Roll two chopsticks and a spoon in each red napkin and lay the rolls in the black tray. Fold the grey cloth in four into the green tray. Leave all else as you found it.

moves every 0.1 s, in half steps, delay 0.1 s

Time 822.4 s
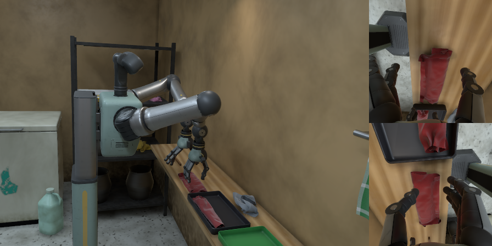C514 R526655610500600500405500469066t500459650i523555651m500543652r477555651e526553543 L510656658500600500595500531126t500575645i523397629m500426647r477398629e484554721

hold
Rt500489496i500509493r500510492
Ri500504497r500504497
Rt500498499m500499500 Lt500498500m500501499
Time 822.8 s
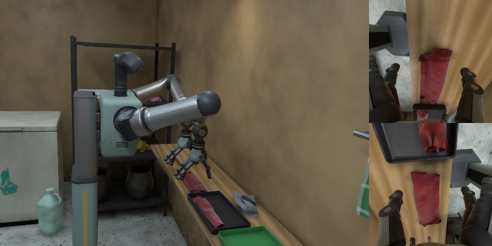C514 R526655610500600500405500469126t500427646i523601630m500574647r477601630e526553543 L510656658500600500595500531126t500575645i523397629m500426647r477397629e484554721

R500502500t500501500m500497501 L499502502t500497501i500501501m500503501r500500501
R502502501t500505502i500498502m500491503r500496503 L501504503t500494502i500504504m500509503r500504503
R504504502t500503500i500500499m500498500r500499500 L503506504t500497500i500500501m500502500r500501500
R504504500t500504499i500500499m500498498r500501499 L502504505t500499500m500500499
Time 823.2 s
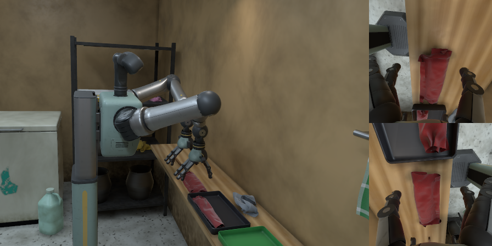C514 R526655610500600500405500469123t500428646i523602630m500568649r477600631e527553543 L510656658500600500595500531122t500571646i523399630m500432649r477400632e484554721

R504504500m500500498 L502504505t500497501i500501500m500504501r500497498
R504506500t500503499m500498499 L502504505t500499499i500499499m500499499r500495496
R504506500t500503500m500496500 L505504504t500497499m500502499
R506504501t500504500m500496500 L505506504t500497499m500502498
